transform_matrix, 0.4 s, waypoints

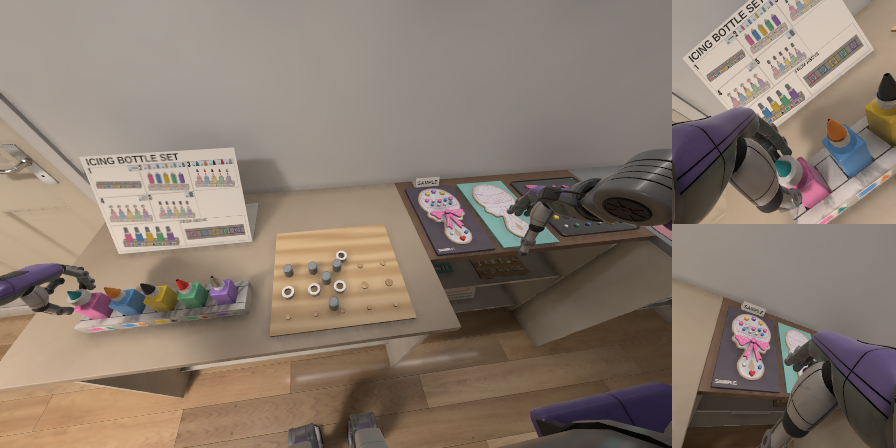R 332 -450 1062, 0 0 -100, 88 -48 0, 96, tips 15 -12 123, 21 106 124, 4 106 125, -13 107 122. L 385 537 939, -1 0 -100, -99 13 1, 40, tips 15 -19 125, 24 -75 126, 6 -75 125, -10 -40 64. Base. Camera 85 -12 1429, 65 -10 -75, -15 -99 0
right matrix: 0.482 0.876 -0.002 0.332 0.876 -0.482 0.003 -0.450 0.002 -0.004 -1.000 1.062; gripper: 0.096; thumb: 0.015 -0.012 0.123; index: 0.021 0.106 0.124; middle: 0.004 0.106 0.125; ring: -0.013 0.107 0.122
left matrix: -0.125 -0.992 -0.008 0.385 -0.992 0.125 0.005 0.537 -0.004 0.008 -1.000 0.939; gripper: 0.040; thumb: 0.015 -0.019 0.125; index: 0.024 -0.075 0.126; middle: 0.006 -0.075 0.125; ring: -0.010 -0.040 0.064
base: 0.000 0.000 0.000

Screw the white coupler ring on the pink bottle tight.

left matrix: 0.245 -0.970 -0.004 0.385 -0.970 -0.245 -0.006 0.535 0.005 0.005 -1.000 0.939; thumb: 0.015 -0.020 0.125; index: 0.024 -0.074 0.126; middle: 0.006 -0.074 0.126; ring: -0.010 -0.040 0.066
